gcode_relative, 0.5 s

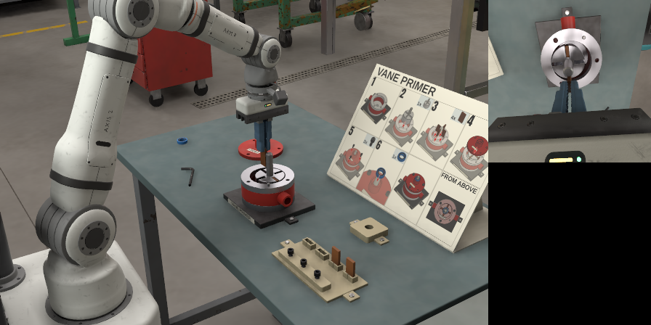R 533 148 992, -1 -1 -100, -100 -5 1, 5. Camera -119 -1048 1632, 40 80 -45, 88 -47 -4

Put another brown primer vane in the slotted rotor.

G91 G1 X0.2 Y0.4 Z-7.8 A0.0 B0.0 C0.0 S0.0
